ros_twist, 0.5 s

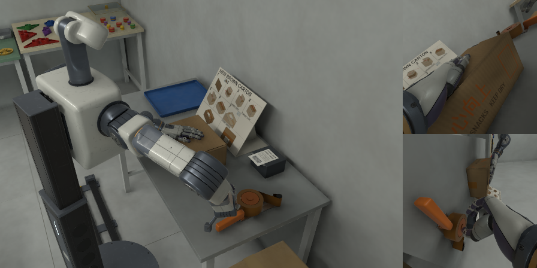R 362 -421 104, 70 -11 -70, 17 99 2, 37, tips 16 22 124, 23 74 125, 6 74 125, -10 40 65, -21 39 59. L 475 -3 67, 26 -37 -89, -59 67 -45, 29, tips 56 -104 74, 27 -143 97, 4 -153 102, -18 -145 97, -40 -123 85. Base. Camera -411 -1052 1154, 56 58 -59, 73 -69 0

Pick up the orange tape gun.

right_twist: {linear: {x: -0.025, y: -0.013, z: 0.005}, angular: {x: -0.03, y: -0.05, z: 0.08}}
right_gripper: {position: 0.046}
right_thumb: {thumb_x: -0.003, thumb_y: -0.028, thumb_z: 0.003}
right_index: {index_x: 0.001, index_y: 0.015, index_z: 0.001}
right_middle: {middle_x: 0.000, middle_y: 0.017, middle_z: 0.001}
right_ring: {ring_x: 0.000, ring_y: 0.000, ring_z: 0.005}
right_little: {little_x: 0.000, little_y: 0.000, little_z: 0.005}
left_twist: {linear: {x: 0.000, y: 0.000, z: 0.000}, angular: {x: 0.00, y: 0.00, z: 0.00}}
left_gripper: {position: 0.014}
left_thumb: {thumb_x: 0.000, thumb_y: 0.000, thumb_z: 0.000}
left_index: {index_x: 0.000, index_y: -0.001, index_z: -0.002}
left_middle: {middle_x: 0.000, middle_y: 0.000, middle_z: 0.000}
left_ring: {ring_x: 0.000, ring_y: 0.000, ring_z: 0.000}
left_little: {little_x: 0.000, little_y: 0.000, little_z: 0.000}
cmd_vel: {linear: {x: 0.000, y: 0.000}, angular: {z: 0.000}}
